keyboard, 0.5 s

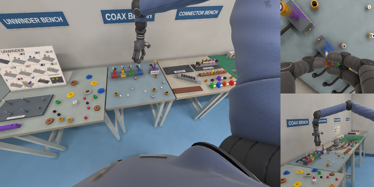R -9 437 717, -5 100 -8, -55 -10 -83, 0, tips 0 -14 158, 15 9 160, -15 9 160. Base. Camera 567, 0 77 64, 100 0 0

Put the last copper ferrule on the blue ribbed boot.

> f31 x1
